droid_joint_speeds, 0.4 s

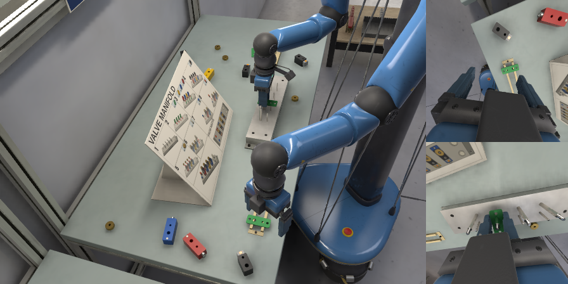R joints -12 -14 116 0 -102 56, 342 -161 82, 0 0 -100, -69 -72 0, 28. L joints 7 28 74 0 -102 11, 597 276 140, 0 0 -100, 30 -96 0, 94. Torso joints 831. Base. Camera 866 688 953, -24 -64 -73, -90 43 -9

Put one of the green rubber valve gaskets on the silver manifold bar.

[0.00, 0.00, -0.23, 0.00, 0.23, 0.00, 1.00, 0.00, 0.00, 0.00, 0.00, 0.00, 0.00, 0.00, 0.000, 0.000, 0.000, 0.000]
